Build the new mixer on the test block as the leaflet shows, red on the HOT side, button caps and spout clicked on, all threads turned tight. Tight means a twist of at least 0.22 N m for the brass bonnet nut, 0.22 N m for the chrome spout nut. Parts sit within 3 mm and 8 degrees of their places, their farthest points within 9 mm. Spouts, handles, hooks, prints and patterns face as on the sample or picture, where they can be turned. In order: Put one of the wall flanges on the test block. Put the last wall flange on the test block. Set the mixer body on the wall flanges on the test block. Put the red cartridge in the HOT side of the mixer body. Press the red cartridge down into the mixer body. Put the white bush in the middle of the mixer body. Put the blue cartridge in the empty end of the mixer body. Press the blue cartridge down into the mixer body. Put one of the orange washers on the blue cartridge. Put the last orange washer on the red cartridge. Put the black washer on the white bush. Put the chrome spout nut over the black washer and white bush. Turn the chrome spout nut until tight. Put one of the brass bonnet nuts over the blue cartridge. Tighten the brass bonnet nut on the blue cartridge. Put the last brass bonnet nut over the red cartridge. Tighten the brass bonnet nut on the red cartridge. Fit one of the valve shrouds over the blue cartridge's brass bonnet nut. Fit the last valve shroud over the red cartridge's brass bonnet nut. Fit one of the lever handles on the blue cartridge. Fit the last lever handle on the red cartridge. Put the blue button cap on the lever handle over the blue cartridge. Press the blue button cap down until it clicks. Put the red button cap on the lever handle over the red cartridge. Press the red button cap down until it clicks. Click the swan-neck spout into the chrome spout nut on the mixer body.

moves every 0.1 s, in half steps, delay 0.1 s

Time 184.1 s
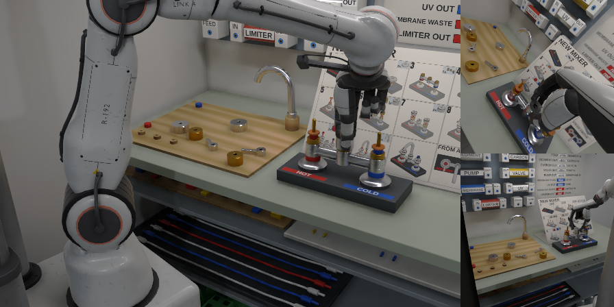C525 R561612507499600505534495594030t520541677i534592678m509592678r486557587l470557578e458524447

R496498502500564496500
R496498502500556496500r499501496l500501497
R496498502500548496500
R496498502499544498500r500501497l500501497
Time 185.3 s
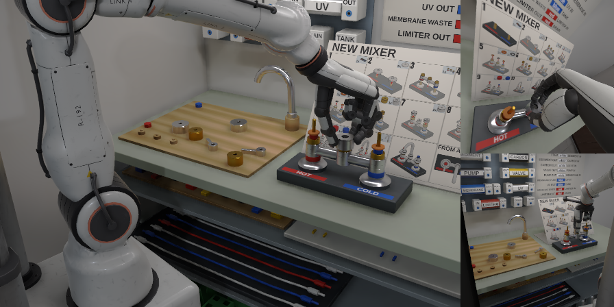C525 R561612507505600501598495518030t520541677i534593678m508592678r486560580l469559573e441523442

R501498502497556499500
R502498504497566499500
R502496504497578499500
R504496503497584499500
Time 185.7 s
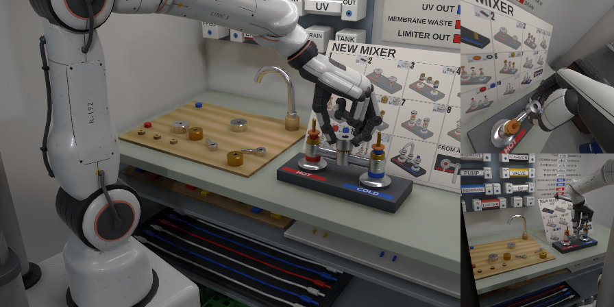C525 R561612507506600498595494469030t522541677i534593678m508591677r485561579l469559572e448523448

R504498503497588499500
R504496503497582499500
R504498503496574502500
R503498501498556501500
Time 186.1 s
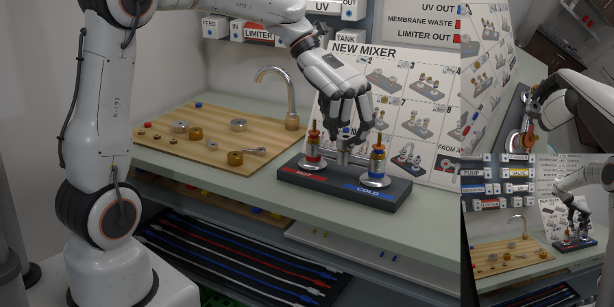C525 R561611507504600495559493420030t522541677i534593678m508591677r485561579l469559572e463527463

R503498501498534501500
R502498499498518501500
R502498499498510501500
hold
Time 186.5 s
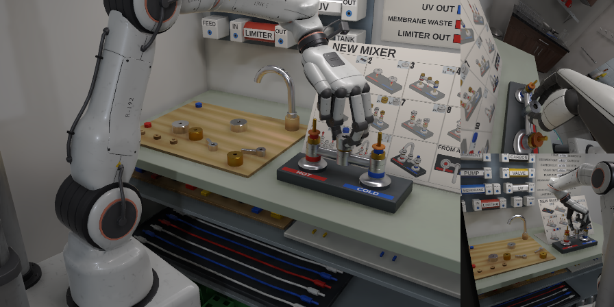C525 R561611507503600493544492410030t522541677i534593678m508591677r485561579l469559572e468530468

hold
R501498497500500500500t502518495i499492497m500493497
Rt501505499i500498499m500498499
Rt500499500i500501500m500501500
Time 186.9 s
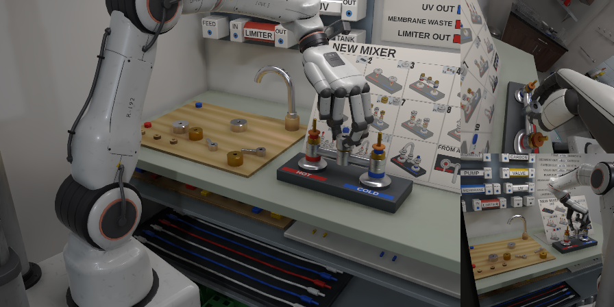C525 R561611507503600493543493410031t521541677i534593678m508592677r485561579l469559572e468530468

R502496499500498500500t500499500i500501500m500501500
R502498499500490500500t500498500i500502500m500502500
R499498498500478500500t500498500i500502500m500502500
R498498496500458500500t501494500i500505501m500505500r500499502l500499502
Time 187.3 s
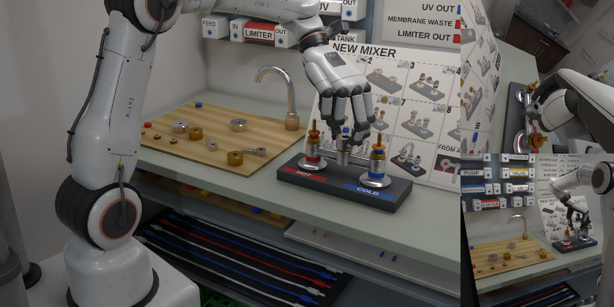C525 R562611507503600493551493414036t521538677i534596678m508595678r485561579l469559572e466529467

R496496497500440500500t500495500i500503500m501506500r500499505l501497504
R496496496502426499500t500497500i500502500m501504500r500498505l501497508
R496498496502418499500m501501500r500498509l501499504
R496498496502414499500m500499500l501500502
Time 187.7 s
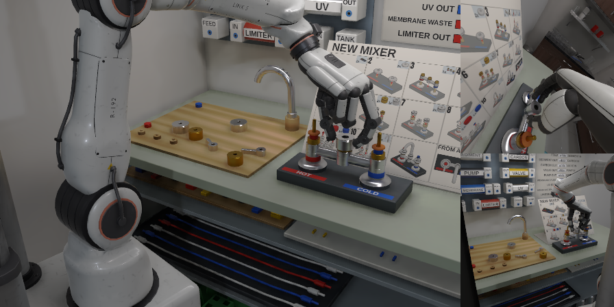C525 R562612507505600495588493452045t521533677i534599678m509600678r486558586l469556579e454524454

R496496497504414498500r500501505l501500502
R498496496504424498500r500500503
R497496495504436498500r500500503l500500502
R498498496504446498500l500500502
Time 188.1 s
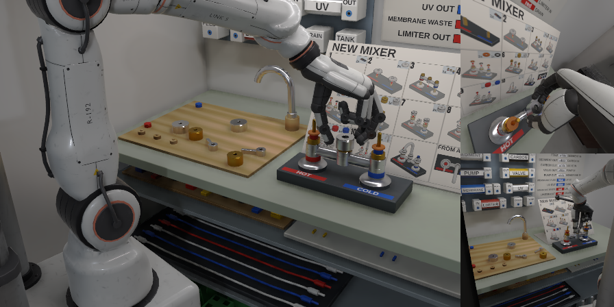C525 R561612507505600499600495508044t521533677i534599678m509599678r486558592l469556581e443523443

R500498496504454498500l500500502
R500498496502460499500l501500502
R501496497502462499500r500499501l501500502
R501498497503462501500
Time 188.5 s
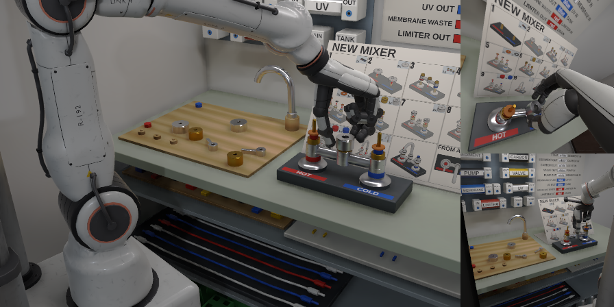C525 R561612507505600501592495540044t521533677i534599678m509599678r486557593l470556583e441523442

R501498497503464501500
R501500497503464501500
R501500497503462501500l500499501
R499500498501458502500
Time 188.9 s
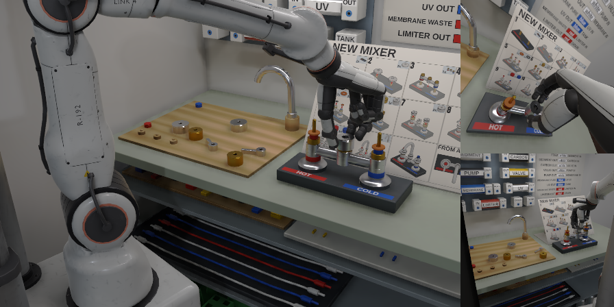C525 R561612507504600503576495564044t521533677i534599678m509599678r486557594l470556584e443523444

R499498498501454502500
R502498499503450501500
R502498499503442501500
R501500497501436502500
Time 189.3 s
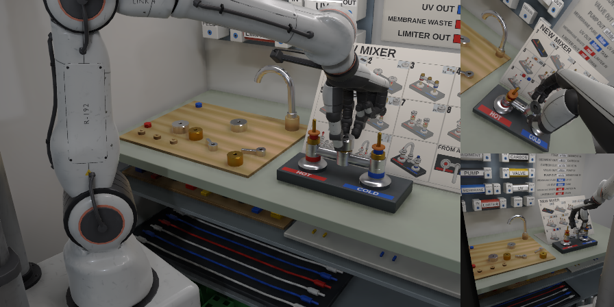C525 R561612507503600505546494588044t521533677i534599678m509599678r486557594l469555585e452523446

R501500497501428502500
R502500499502420504500
R502500499500414504500
R502500499500412504500
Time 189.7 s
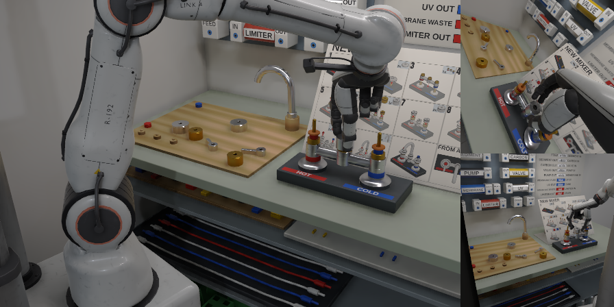C525 R561611507500600506489494599044t521533677i534599678m509599678r486557594l469555585e471528450

R502500499500418504500
R500502500498428505500
R498500501498444505500
R498500501497466504500
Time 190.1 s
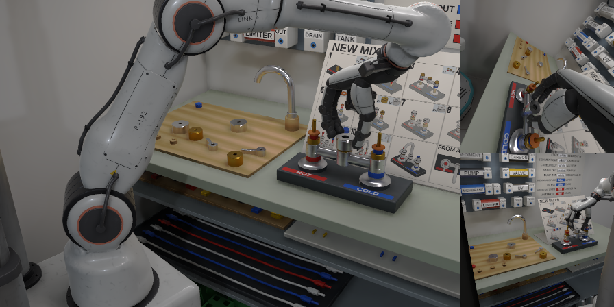C525 R562611507496600506439493579044t521533677i534599678m509599678r486557594l469555585e489537455

R499500498497482504500
R497500499497490504500
hold
R497498499
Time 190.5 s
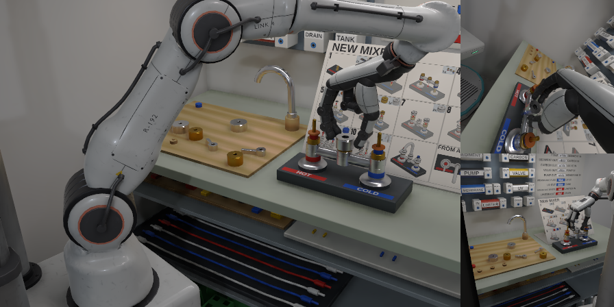C525 R562611507494600504432493573044t521533677i534599678m509599678r486557594l469555585e493539457

R497498499500500500500
hold
Rt500502500
R499498498t500506500i500495500m500495500
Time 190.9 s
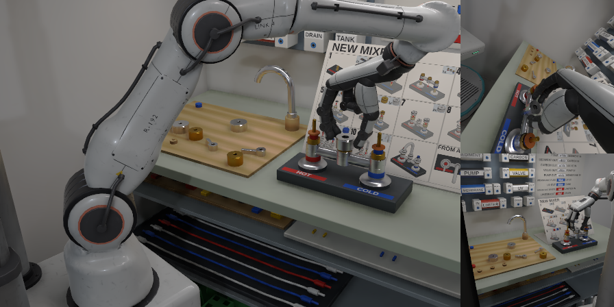C525 R562611507494600504432493573044t521534677i534599678m509599678r486557594l469555585e493539457

hold
Rt500506500i500495500m500495500
Rt500500499i500495500m500495500
R497498499500506500500i499500500m500495500
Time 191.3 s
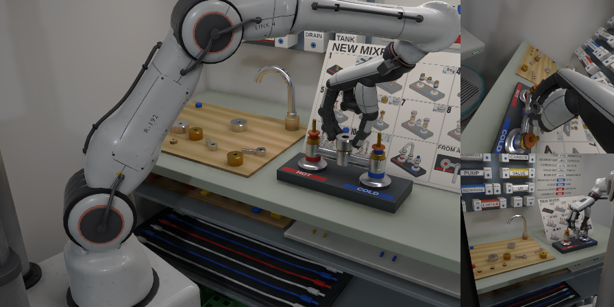C525 R562611507494600504432493573034t521538677i534594678m509594678r486557594l469555585e493539457

R497498499500516500500t500503499i499499500m501500500
R498498496500534500500t501514498i499496499m500498499r500501497l501501498
R496498497502554499500t502523495i499490497m500493497r500500496l501501496
R495498498501570497500t503527492i499487496m499489495r500500496
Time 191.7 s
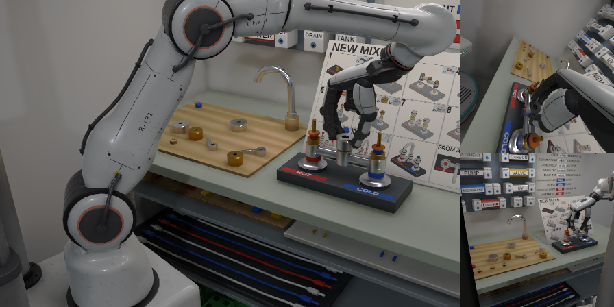C525 R562612507495600505452493588032t520540677i534593678m509593678r486557592l470556583e486534454

R495500498501580497500r500500496l501501496
R496498500501586497500t504525493m499488496r500500496l501501496
R496498500501588497500i498487497r500500496
R494498501501582497500t505525493r500501496l500501497
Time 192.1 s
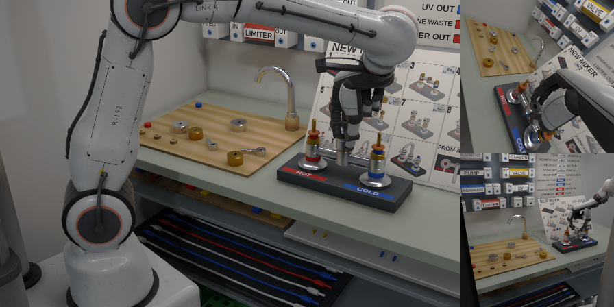C525 R562612507498600505514495599030t520540676i535593678m508592677r486557587l470557578e465526448

R494498501502574495500m500490496r500501496l500501497
R496498500500568496500
R496498502501560497500r500501496l500501497
R496500502501552497500
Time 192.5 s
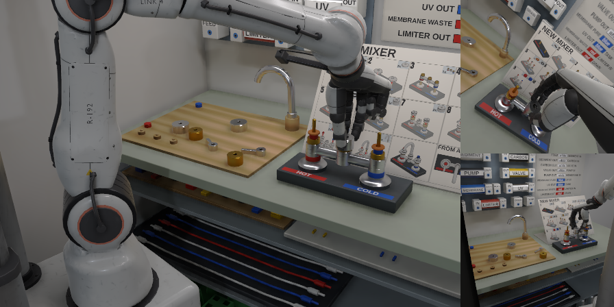C525 R561612507501600505561495579030t521540676i534592678m509592677r486558583l469558575e449523445

R496500502498546496500
R496500502498542496500i497487496r499502498l500501498
R496500502499538498500
R499500503499538498500
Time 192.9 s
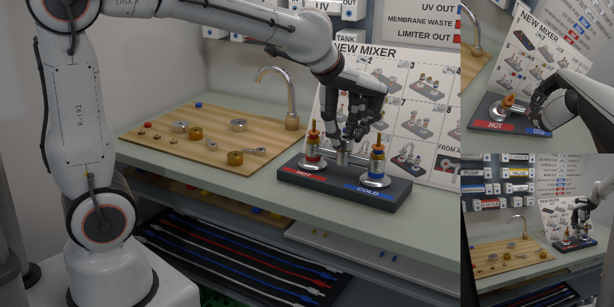C525 R561612507504600504583495555030t521540676i534593678m509592677r486560580l469560572e442523443

R499500503499536498500
R499498503499536498500
R499500503499538498500
R499500503499540498500
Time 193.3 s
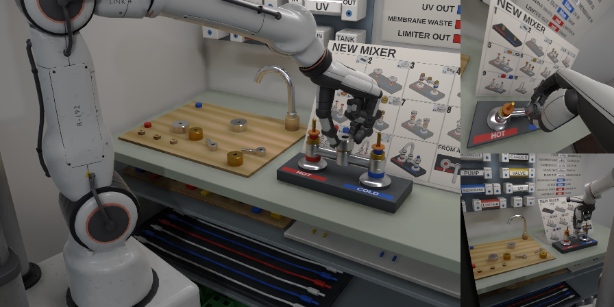C525 R561612507505600502595494530030t521540676i534593678m509592677r486560579l469560572e440523442

R499500503497546499500
R499500503497554499500
R502498504497560499500
R502498504497572499500
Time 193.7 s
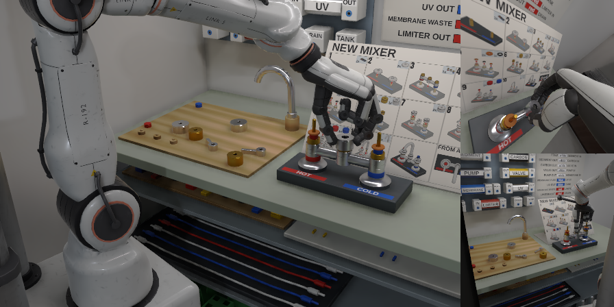C525 R561612507506600499599494491030t521540676i534593678m509592677r486560579l469560572e444523445

R502498504497582499500
R504498503497586499500
R504498503497584499500
R504498503498580501500
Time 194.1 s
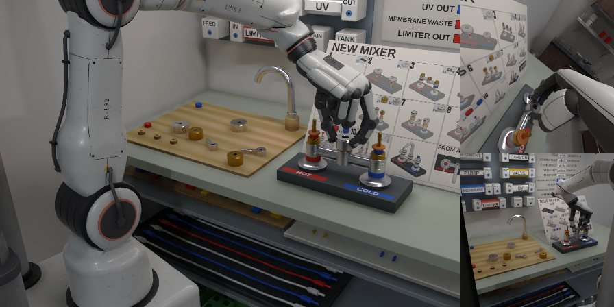C525 R561612507506600496575493434031t521540676i534593678m509592677r486560579l469560572e457525458

R503498501498568501500
R503498501498544501500
R502498499498524501500
R501498497498514501500
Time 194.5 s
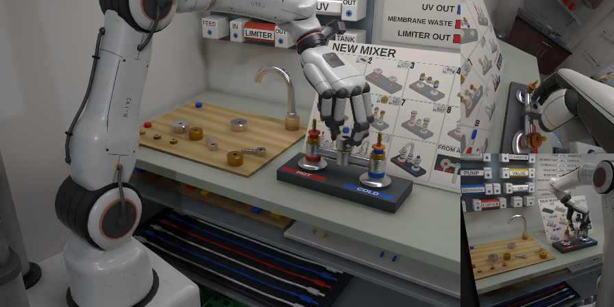C525 R561612507504600494546493412030t520540676i534593678m509592677r486560579l469560572e467529467

hold
R501498497500502500500
hold
Rt506525493r500502500
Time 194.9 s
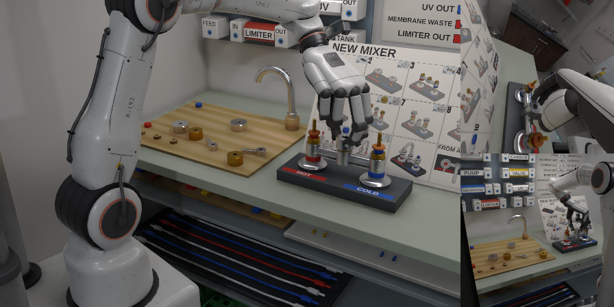C525 R561612507503600493543493410030t521540676i534593678m509592677r486560579l469560572e468530468

hold
Rt504518495i499490497m500493497r500501500
Rt500505499i500497499m500498499r500499500
Rt499500500i500501500m500501500
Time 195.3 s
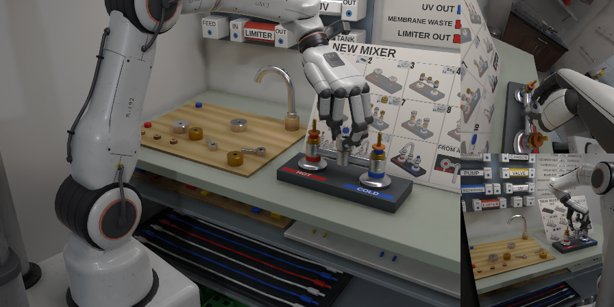C525 R561612507503600493543493410031t521540677i534593678m509592677r486561580l469560572e468530468

Rt499499500i499501500m500502500
Rt500499500i499502500m500502500
R502498499500490500500t500498500i500502500m500502500
R499498498500476500500t501495500i500505500m500505500r500499502l500499502
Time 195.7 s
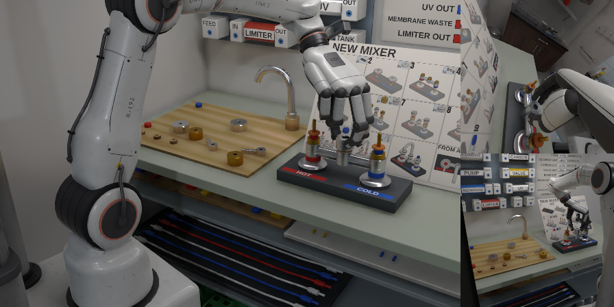C525 R562612507503600493546493412037t520537677i533595678m509595678r486560580l469560572e467530468

R498498496500456500500m500505500l500499504
R496498497500438500500r500498509l501497508
R496498496500424500500t501500500r500498506l501498505
R496498496502416499500
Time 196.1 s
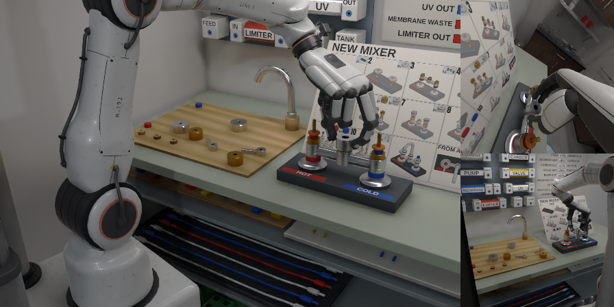C525 R562612507504600494580493440045t521533677i533600678m509599678r486558587l469557579e457525457

R497496495504414498500r500500503l501498504
R496496497504416498500r500500503
R496496497504426498500l501499504
R498496496504438498500r500500503l501500502
